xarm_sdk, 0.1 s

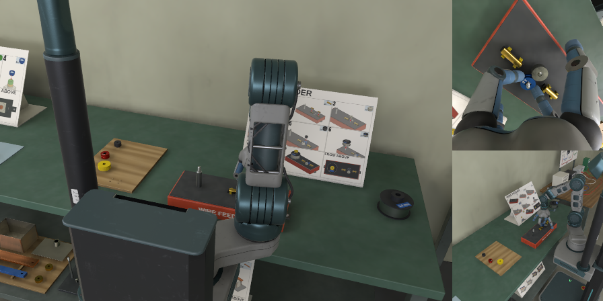R 416 -85 68, 0 0 -100, 0 100 0, 25, tips 0 -22 156, 98 0 156, 0 22 156, -98 0 156. Base. Camera -602 -228 816, 83 19 -52, 25 -97 5
arm.set_servo_cartesian([415.8, -84.7, 67.7, 179.9, 0.0, 179.8])
arm.set_gripper_position(132)
arm.move_thumb(0.0, -21.9, 156.5)
arm.move_index(98.2, 0.0, 155.7)
arm.move_middle(0.0, 22.0, 156.5)
arm.move_ring(-98.2, 0.0, 155.7)
base.move(0.0, 0.0, 0.0)

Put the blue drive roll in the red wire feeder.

arm.set_servo_cartesian([415.5, -84.8, 66.8, 179.9, -0.1, 179.8])
arm.set_gripper_position(155)
arm.move_thumb(0.0, -25.1, 156.5)
arm.move_index(99.1, 0.0, 155.5)
arm.move_middle(0.0, 25.2, 156.5)
arm.move_ring(-99.1, 0.0, 155.5)
